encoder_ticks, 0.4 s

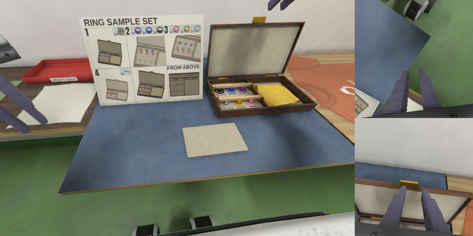R joints 133 50 -112 70 -85 68 21, 664 -402 296, 70 -3 -71, -4 -100 0, 32. L joints 146 57 -121 114 -57 96 92, 359 272 161, 0 0 -100, -65 76 0, 20. Torso joints 208. Base. Head -7 49. Camera 148 -9 375, 65 -8 -75, -12 -99 0
3557,2618,773,2849,1086,2820,2287,32,3714,2699,672,3351,1402,3138,3091,20,208,0,0,2048,1969,2603

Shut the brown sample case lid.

3545,2603,781,2838,1093,2811,2283,32,3723,2714,670,3359,1400,3148,3103,20,208,0,0,2047,1969,2603
